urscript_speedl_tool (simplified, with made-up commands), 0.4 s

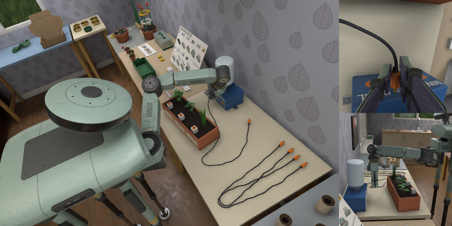R 86 892 950, -20 91 35, -47 -41 78, 13. Base. Camera 1001, -14 71 69, 98 20 0

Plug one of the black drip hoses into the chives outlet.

speedl(in_tool([-0.006, 0.024, 0.139, -0.20, -0.09, 0.19]), a=5)
rq_move(255)
set_base([0.000, 0.000, 0.000])
